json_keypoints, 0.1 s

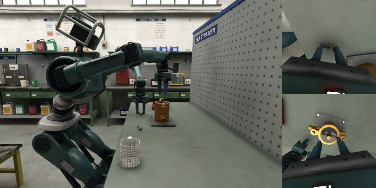R 508 -16 181, 0 0 -100, 44 -90 0, 49. L 379 122 20, 0 1 -100, 92 -39 0, 37. Base. Camera 372 -905 315, 1 99 -16, 100 -1 0
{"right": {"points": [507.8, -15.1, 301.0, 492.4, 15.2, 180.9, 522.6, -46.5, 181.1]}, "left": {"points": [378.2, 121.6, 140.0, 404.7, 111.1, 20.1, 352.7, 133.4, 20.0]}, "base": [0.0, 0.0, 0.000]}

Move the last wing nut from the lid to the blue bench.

{"right": {"points": [507.8, -15.1, 284.8, 492.2, 15.1, 164.7, 522.5, -46.5, 165.0]}, "left": {"points": [378.3, 121.6, 140.0, 409.6, 109.0, 20.1, 347.8, 135.5, 20.0]}, "base": [-0.2, 0.0, 0.000]}
